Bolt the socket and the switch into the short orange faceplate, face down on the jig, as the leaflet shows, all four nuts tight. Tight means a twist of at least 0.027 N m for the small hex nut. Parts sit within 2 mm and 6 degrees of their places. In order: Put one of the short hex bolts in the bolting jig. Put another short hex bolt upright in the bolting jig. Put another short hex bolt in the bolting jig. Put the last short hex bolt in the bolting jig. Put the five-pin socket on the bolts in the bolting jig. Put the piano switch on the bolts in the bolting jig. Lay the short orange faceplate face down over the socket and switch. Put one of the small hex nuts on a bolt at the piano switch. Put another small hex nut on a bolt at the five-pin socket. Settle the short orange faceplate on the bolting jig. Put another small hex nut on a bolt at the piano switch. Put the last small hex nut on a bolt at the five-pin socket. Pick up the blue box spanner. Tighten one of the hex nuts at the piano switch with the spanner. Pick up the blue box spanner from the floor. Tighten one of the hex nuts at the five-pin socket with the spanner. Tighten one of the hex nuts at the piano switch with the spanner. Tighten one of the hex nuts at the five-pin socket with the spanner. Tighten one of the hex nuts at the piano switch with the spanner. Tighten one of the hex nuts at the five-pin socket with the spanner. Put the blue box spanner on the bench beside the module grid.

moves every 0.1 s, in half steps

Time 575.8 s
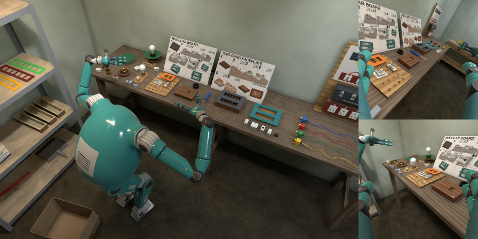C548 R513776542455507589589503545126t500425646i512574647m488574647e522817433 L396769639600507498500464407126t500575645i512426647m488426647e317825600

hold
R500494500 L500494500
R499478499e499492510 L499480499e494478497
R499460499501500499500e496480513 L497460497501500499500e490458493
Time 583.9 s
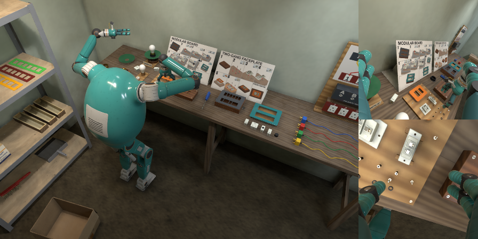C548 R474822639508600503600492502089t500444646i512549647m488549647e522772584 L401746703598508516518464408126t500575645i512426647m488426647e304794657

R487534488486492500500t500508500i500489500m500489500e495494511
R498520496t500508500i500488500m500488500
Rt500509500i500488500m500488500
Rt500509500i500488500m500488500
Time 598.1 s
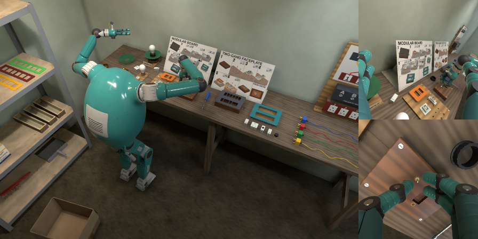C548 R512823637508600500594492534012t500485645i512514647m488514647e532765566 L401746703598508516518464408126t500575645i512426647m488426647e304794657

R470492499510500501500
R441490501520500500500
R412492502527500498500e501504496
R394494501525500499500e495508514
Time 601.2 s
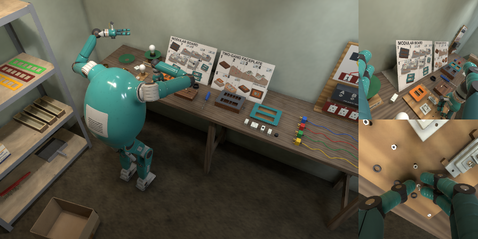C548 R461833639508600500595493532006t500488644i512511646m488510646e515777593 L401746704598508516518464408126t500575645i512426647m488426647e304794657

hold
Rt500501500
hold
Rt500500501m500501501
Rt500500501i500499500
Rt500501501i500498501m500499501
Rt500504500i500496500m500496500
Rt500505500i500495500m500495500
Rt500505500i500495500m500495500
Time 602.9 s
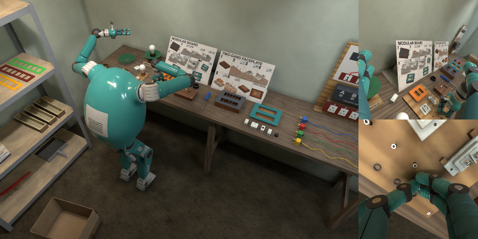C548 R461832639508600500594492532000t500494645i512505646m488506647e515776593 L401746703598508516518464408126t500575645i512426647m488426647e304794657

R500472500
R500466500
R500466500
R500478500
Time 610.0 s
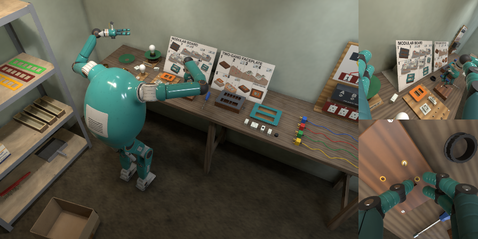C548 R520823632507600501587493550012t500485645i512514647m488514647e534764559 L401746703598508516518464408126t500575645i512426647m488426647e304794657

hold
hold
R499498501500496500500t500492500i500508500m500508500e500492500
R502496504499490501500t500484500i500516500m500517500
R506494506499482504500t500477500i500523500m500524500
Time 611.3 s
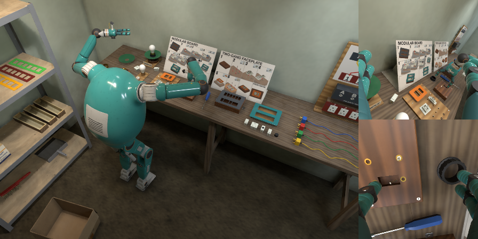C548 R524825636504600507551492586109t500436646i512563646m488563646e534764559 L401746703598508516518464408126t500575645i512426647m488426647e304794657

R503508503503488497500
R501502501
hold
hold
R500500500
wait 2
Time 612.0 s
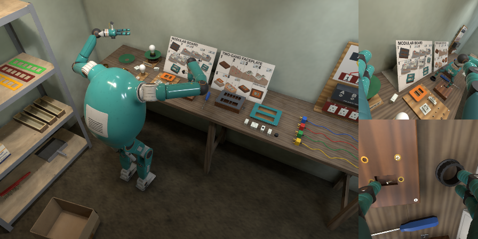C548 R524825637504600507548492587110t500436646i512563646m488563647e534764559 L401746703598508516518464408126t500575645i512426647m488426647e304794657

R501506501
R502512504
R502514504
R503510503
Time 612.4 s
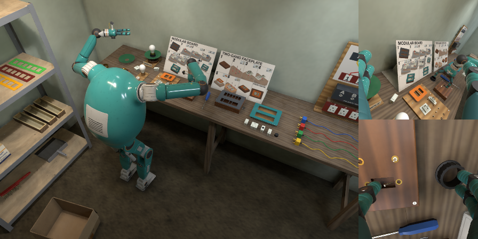C548 R524827637504600507548492587110t500436646i512563646m488563647e534765559 L401746703598508516518464408126t500575645i512426647m488426647e304794657

R501510501
R500508500
R500506500
R500504500
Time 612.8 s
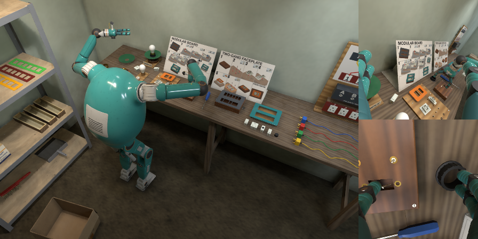C548 R525829637504600507548492587110t500436646i512563646m488563647e534766559 L401746703598508516518464408126t500575645i512426647m488426647e304794657

hold
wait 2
R501500501t500499499
R503502503
R502502504
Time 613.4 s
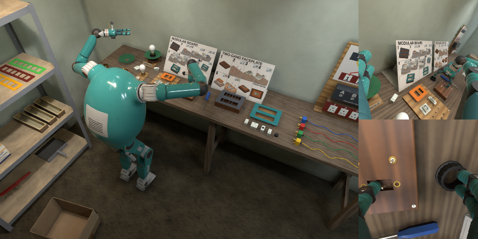C548 R525830638504600507548492587110t500436645i512563646m488563647e534767560 L401746703598508516518464408126t500575645i512426647m488426647e304794657

R502500504
R502498504
R502500504
hold
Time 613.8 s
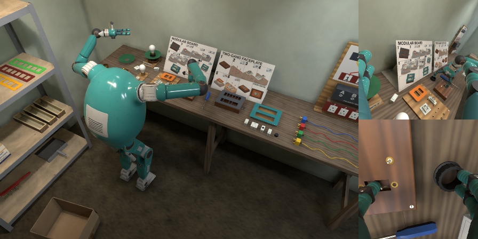C548 R525829638504600507548492587110t500436645i512563646m488563647e534767560 L401746703598508516518464408126t500575645i512426647m488426647e304794657

hold
hold
R501500501
R503500503
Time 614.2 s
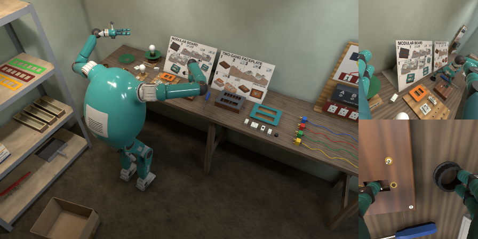C548 R525830639504600507548492587110t500436645i512563646m488563647e534767561 L401746703598508516518464408126t500575645i512426647m488426647e304794657

hold
Rt500500501
R500498500
hold
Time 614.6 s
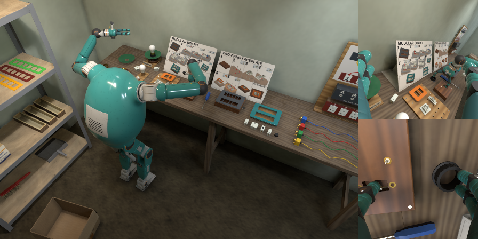C548 R525830639504600507548492587111t500435645i512563646m488563647e534767561 L401746703598508516518464408126t500575645i512426647m488426647e304794657

R500496503
hold
R501496501
hold
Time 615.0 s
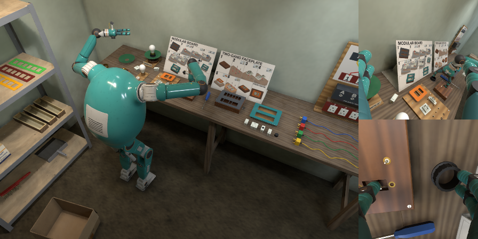C548 R525829639504600507548492587111t500435646i512563646m488563647e534767561 L401746703598508516518464408126t500575645i512426647m488426647e304794657

R501498501
R499498501
R499498501
hold
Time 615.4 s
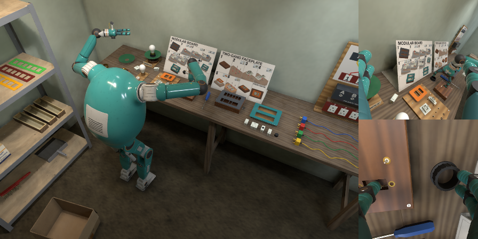C548 R526828640504600507548492587111t500435646i512563646m488563647e533766561 L401746703598508516518464408126t500575645i512426647m488426647e304794657

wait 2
R501498501
hold
R500496503
hold
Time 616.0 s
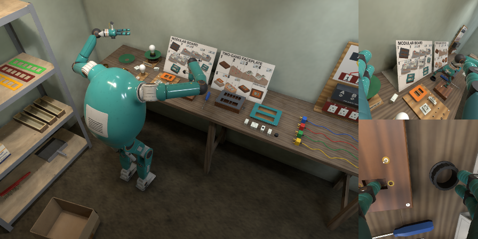C548 R526828640504600507548492587111t500435646i512563646m488563647e533766562 L401746703598508516518464408126t500575645i512426647m488426647e304794657

R500498503
R501498501
R501498501
R501498501
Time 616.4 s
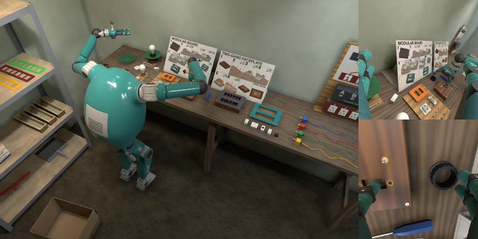C548 R526827640504600507548492587111t500435646i512563646m488563647e533766562 L401746703598508516518464408126t500575645i512426647m488426647e304794657

hold
hold
R497500494
R494502489
R495506487
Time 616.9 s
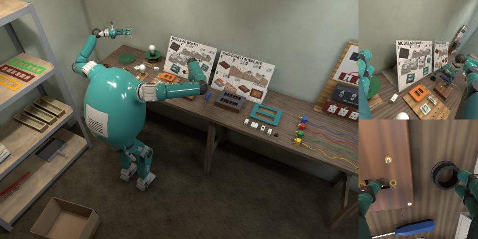C548 R525827639504600507548492587111t500435646i512563646m488563647e534766561 L401746703598508516518464408126t500575645i512426647m488426647e304794657

R497508492
R498510496
R499508499
R500506500
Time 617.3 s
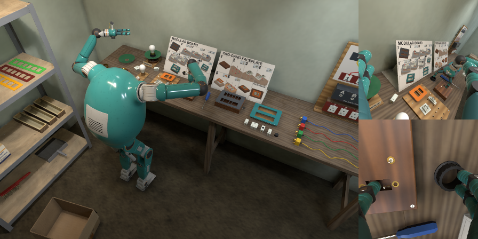C548 R525829638504600507548491587111t500435646i512563646m488563647e534767560 L401746703598508516518464408126t500575645i512426647m488426647e304794657

hold
R500500500
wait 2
R500500503
R502500504
R502502504
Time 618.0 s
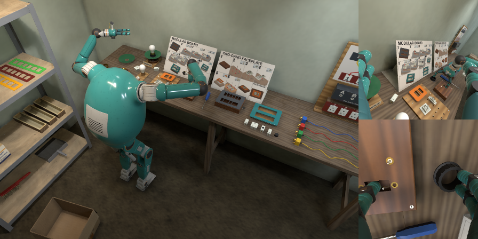C548 R525829639504600507548492587111t500435646i512563646m488563647e534767561 L401746703598508516518464408126t500575645i512426647m488426647e304794657

R504502504
R504500504
R503500503t500501500
hold
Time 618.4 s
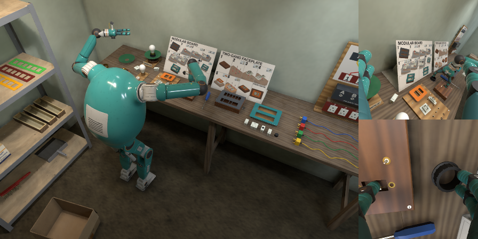C548 R526830639504600507548492587111t500435646i512563646m488563647e533767561 L401746703598508516518464408126t500575645i512426647m488426647e304794657

R501500501t500502500
hold
hold
Rt500503500
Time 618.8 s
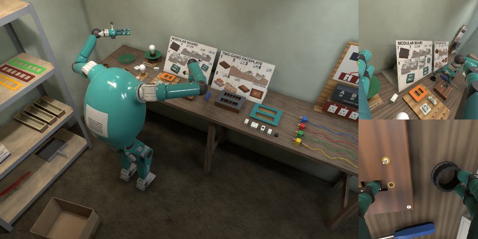C548 R526830639504600507548492587111t500435645i512563646m488563647e533767561 L401746703598508516518464408126t500575645i512426647m488426647e304794657

hold
R501500501
R500498503
R500498503
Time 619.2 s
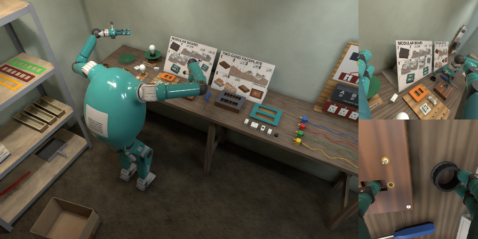C548 R526829640504600507548492587110t500436645i512563646m488563647e533767562 L401746703598508516518464408126t500575645i512426647m488426647e304794657

R501498501
Rt500502501
R501498501
hold
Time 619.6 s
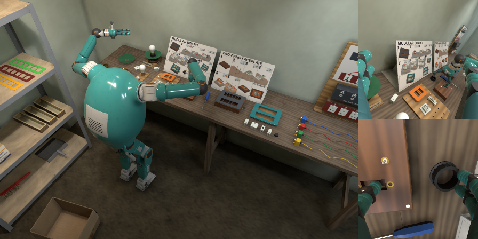C548 R526829640504600507548492587109t500437645i512563646m488563647e533767562 L401746703598508516518464408126t500575645i512426647m488426647e304794657

R501498501
R501498501t500499500e501492499
Rt500499500
R500498500
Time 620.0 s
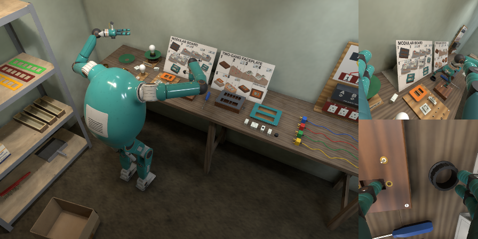C548 R526828640504600507548491587109t500437646i512563646m488563647e533766562 L401746703598508516518464408126t500575645i512426647m488426647e304794657

Rt500499500
hold
hold
hold
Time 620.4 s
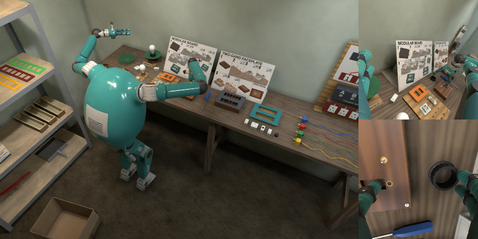C548 R526828640504600507548492587110t500436646i512563646m488563647e533766562 L401746703598508516518464408126t500575645i512426647m488426647e304794657

hold
hold
R503498500
hold
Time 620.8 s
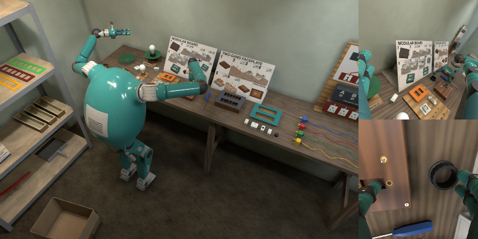C548 R526828640504600507548492587110t500436646i512563646m488563647e533766562 L401746703598508516518464408126t500575645i512426647m488426647e304794657

R501500499
R501504499
hold
R500504500
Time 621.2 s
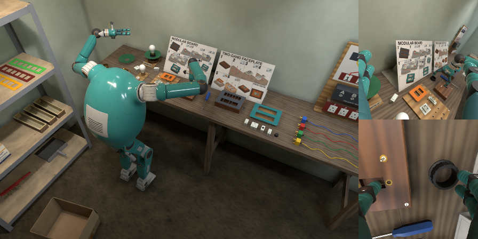C548 R527828640504600507548492587110t500436646i512563646m488563647e533766562 L401746703598508516518464408126t500575645i512426647m488426647e304794657

hold
hold
Rt500500499
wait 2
R499500501t500499500
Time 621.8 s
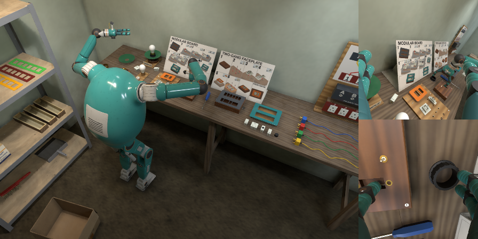C548 R527829640504600507548492587110t500436645i512563646m488563647e533766562 L401746703598508516518464408126t500575645i512426647m488426647e304794657

hold
R497500503
R496500502
R496500502t500501501
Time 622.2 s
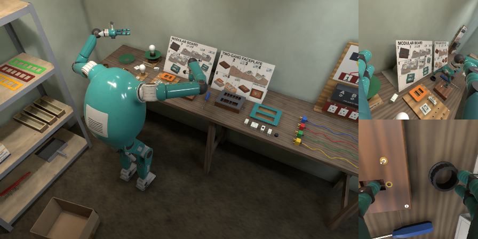C548 R526829640504600507548492587111t500435645i512563646m488563647e533766562 L401746703598508516518464408126t500575645i512426647m488426647e304794657

hold
R499500501
hold
R500496500
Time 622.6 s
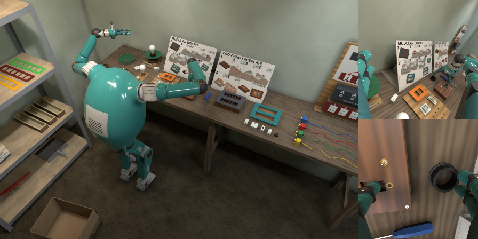C548 R525829641504600507548492587110t500436646i512563646m488563647e533766562 L401746703598508516518464408126t500575645i512426647m488426647e304794657

R500494497
R497496492
R495500487
R497502489
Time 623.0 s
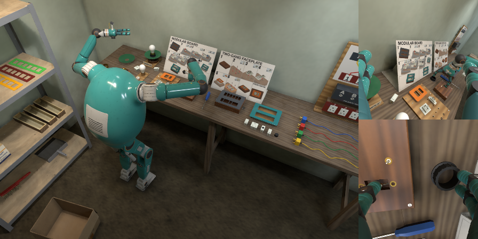C548 R525828639504600507548492587110t500436646i512563646m488563647e534766561 L401746703598508516518464408126t500575645i512426647m488426647e304794657

R498504493
R500508497
R500508500
R500506500
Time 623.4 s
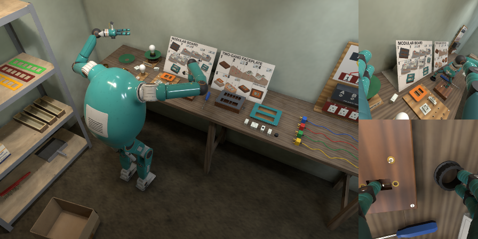C548 R525829638504600507548492587110t500436646i512563646m488563647e534766560 L401746703598508516518464408126t500575645i512426647m488426647e304794657

hold
hold
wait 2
R501502501
R503502503
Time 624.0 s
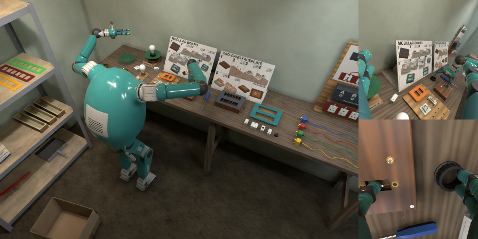C548 R525830638504600507548492587110t500436646i512563646m488563647e534766560 L401746703598508516518464408126t500575645i512426647m488426647e304794657

R502500504
R502500504
hold
R501500501t500500499
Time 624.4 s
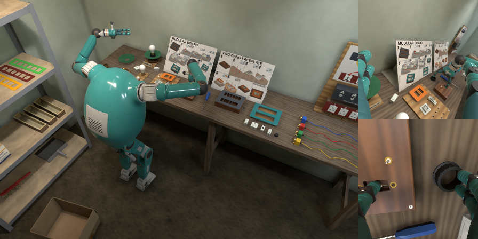C548 R525830639504600507548492587111t500435646i512563646m488563647e534766561 L401746703598508516518464408126t500575645i512426647m488426647e304794657

hold
Rt500501500
hold
hold
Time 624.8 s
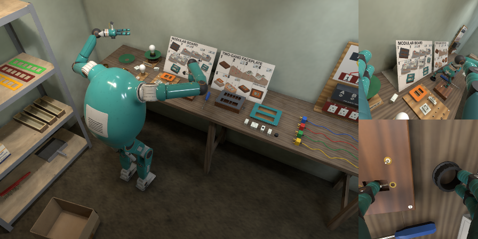C548 R525830639504600507548492587111t500435645i512563646m488563647e534766561 L401746703598508516518464408126t500575645i512426647m488426647e304794657

R501498501t500502500
hold
R503496503
Rt500502501
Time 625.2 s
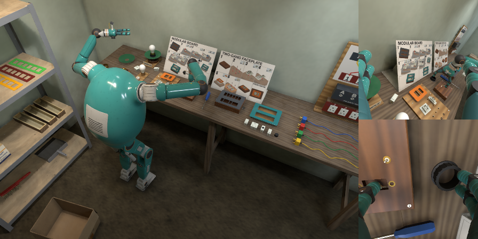C548 R526829639504600507548492587110t500436645i512563646m488563647e534766561 L401746703598508516518464408126t500575645i512426647m488426647e304794657

R500498503
R499498501
hold
R501498501
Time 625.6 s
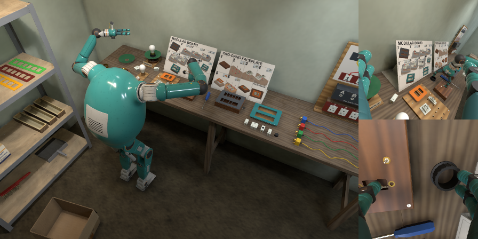C548 R526829640504600507548492587110t500436646i512563646m488563647e534766561 L401746703598508516518464408126t500575645i512426647m488426647e304794657

hold
hold
hold
hold
R501500501
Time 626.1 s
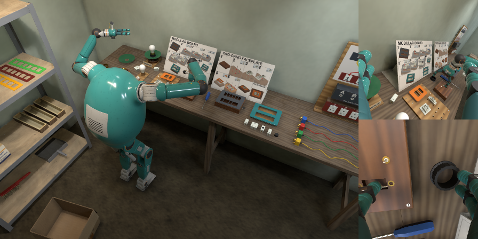C548 R526828640504600507548492587110t500436646i512563646m488563647e534766562 L401746703598508516518464408126t500575645i512426647m488426647e304794657

hold
R503500503t500501500
R503498503
R504498501
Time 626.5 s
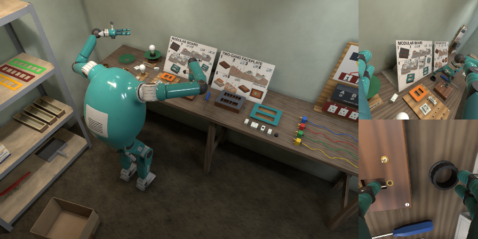C548 R526828640504600507548492587110t500436645i512563646m488563647e533766562 L401746703598508516518464408126t500575645i512426647m488426647e304794657

hold
R503498500
R501498501
R503498503
